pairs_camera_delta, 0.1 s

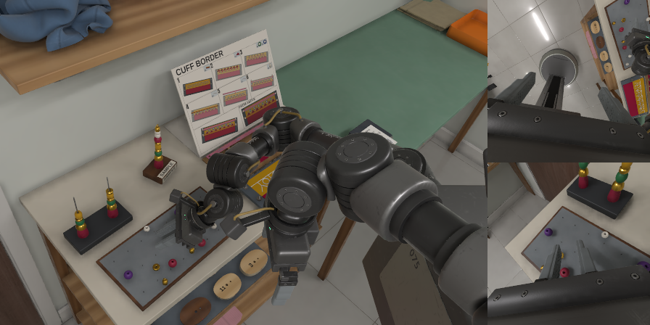R -210 194 1112, -78 48 40, -10 -74 67, 27. L 48 162 702, -12 68 73, -9 -74 67, 110. Base. Camera 1060, 12 -68 -73

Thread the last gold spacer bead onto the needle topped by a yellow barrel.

R: position x=-11 y=+39 z=-2 rotation rx=-0.3 ry=+1.3 rz=+1.3 | L: position x=-1 y=+0 z=+0 rotation rx=+0.0 ry=+0.0 rz=+0.0 | base forward=+0 left=+0 turn_left=+0.0
